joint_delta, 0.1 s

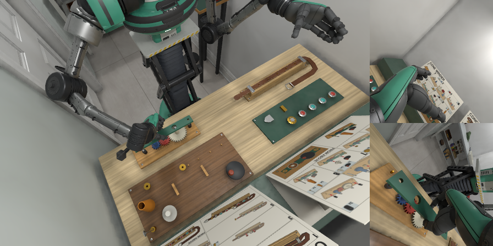R joints 39 55 -44 97 96 -105 -154, 378 -243 107, 19 41 -89, -98 2 -19, 18, tips 17 23 124, 16 68 126, 6 45 63, -10 43 56, -22 42 51. L joints 3 -1 16 140 19 -55 74, 486 260 391, 80 -60 -5, -60 -80 -2, 96, tips 15 12 123, 21 -106 124, 4 -106 125, -13 -107 122, -28 -104 102. Torso joints 398. Base. Camera 684 -247 770, -40 14 -91, 51 86 -9

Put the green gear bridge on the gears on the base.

R556468439425538454501485t502523493i503477493r500499500l500500500 L499500501501501500500500 B500500500
